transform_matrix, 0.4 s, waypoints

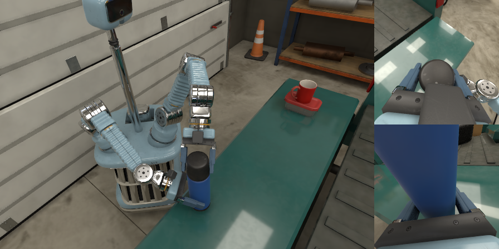R 582 313 64, 28 91 -31, 95 -30 0, 78. L 588 299 232, 68 -15 -71, -23 -97 -1, 75. Camera 1011 262 815, -73 3 -68, 9 99 -6
right matrix: 0.094 0.954 0.284 0.582 0.300 -0.300 0.906 0.313 0.949 0.000 -0.314 0.064; gripper: 0.078
left matrix: 0.692 -0.230 0.684 0.588 -0.170 -0.973 -0.154 0.299 0.701 -0.010 -0.713 0.232; gripper: 0.075

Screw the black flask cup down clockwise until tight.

right matrix: 0.083 0.961 0.262 0.581 0.303 -0.275 0.912 0.314 0.949 0.003 -0.314 0.064; gripper: 0.069
left matrix: 0.668 -0.354 0.654 0.588 -0.253 -0.935 -0.248 0.296 0.699 0.000 -0.715 0.232; gripper: 0.066
